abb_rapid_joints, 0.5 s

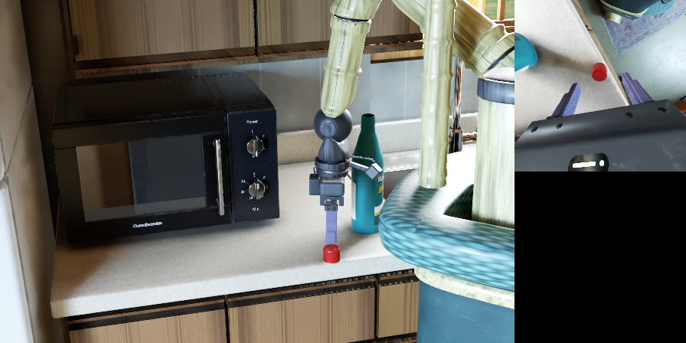R joints -85 49 4 121 -15 9 -15, 70 411 243, -1 2 -100, -88 -47 0, 76. Torso joints 870. Camera -1191 -263 913, 78 52 -35, 55 -84 -4
MoveAbsJ [-85.4,49.3,3.6,121.4,-15.4,8.5,-15.0], vmax, fine, tool0;
g_MoveTo 75.9;
Set_torso [869.5];

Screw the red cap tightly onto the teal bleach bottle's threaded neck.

MoveAbsJ [-86.9,56.4,1.6,118.9,-15.7,3.8,-14.5], vmax, fine, tool0;
g_MoveTo 58.1;
